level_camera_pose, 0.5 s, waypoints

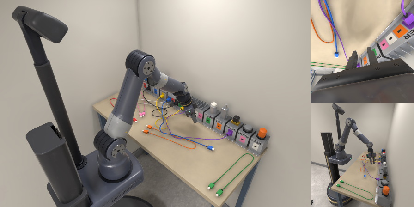R 203 845 974, 42 91 1, -1 0 100, 32. Base. Camera 939, -2 60 80, 100 3 0
R551711493542591501499500600032 B500500500

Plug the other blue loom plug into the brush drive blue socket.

R566719458539589478555496583032
